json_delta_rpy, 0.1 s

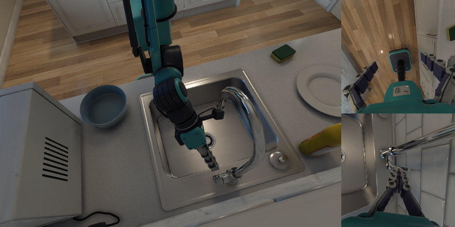R 25 -912 322, 30 -58 -75, -23 -81 54, 0. L 601 -80 502, 0 0 -100, 0 -100 0, 116. Camera -83 -995 862, 5 47 -88, 96 -25 -8

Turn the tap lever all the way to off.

{"right": {"position": {"x": -6.8, "y": 14.7, "z": 14.3}, "rotation": {"roll": -0.1, "pitch": 0.0, "yaw": -0.1}, "grip": 0.34}, "left": {"position": {"x": 0.0, "y": 1.8, "z": 0.1}}}
